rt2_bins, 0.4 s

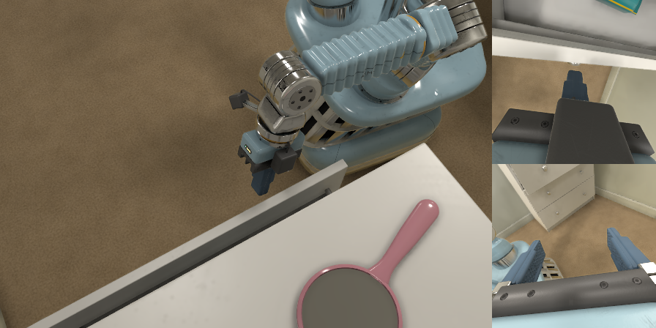R 377 -302 775, 39 82 -41, 89 -45 -4, 94. L 535 446 728, 28 22 -94, 94 14 31, 0. Camera 674 763 1510, -15 -42 -90, -93 36 -1

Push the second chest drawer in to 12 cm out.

0 128 128 128 128 128 128 0 125 78 163 128 128 128 106
